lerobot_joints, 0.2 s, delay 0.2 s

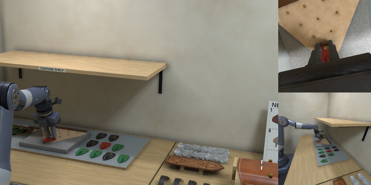R joints -11 26 72 -4 62 13, 590 90 56, 34 0 -94, 0 -100 0, 21. Torso joints 231. Base. Camera -804 -773 684, 92 30 -25, 31 -95 3
{"j1.pos": -11.1, "j2.pos": 26.4, "j3.pos": 71.9, "j4.pos": -4.3, "j5.pos": 62.5, "j6.pos": 12.6, "grip.pos": 19, "t1.pos": 231.0, "forward.pos": 0.0, "left.pos": 0.0, "turn_left.pos": 0.0}

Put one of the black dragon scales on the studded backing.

{"j1.pos": -7.9, "j2.pos": 26.0, "j3.pos": 69.8, "j4.pos": -3.0, "j5.pos": 64.2, "j6.pos": 9.4, "grip.pos": 19, "t1.pos": 231.6, "forward.pos": 0.0, "left.pos": -0.1, "turn_left.pos": 0.0}
